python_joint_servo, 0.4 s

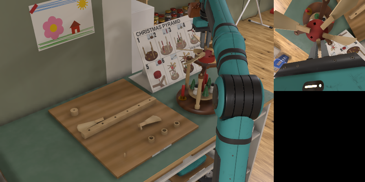R joints 61 9 73 -1 96 -13, 394 -600 267, 1 -4 -100, 74 67 -2, 12. Camera -6 620 848, 43 -72 -55, -86 -52 0
arm.servo_j([1.062, 0.159, 1.266, -0.010, 1.676, -0.227])
arm.gripper.move(0.012)

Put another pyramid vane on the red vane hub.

arm.servo_j([1.063, 0.156, 1.292, -0.009, 1.653, -0.227])
arm.gripper.move(0.000)
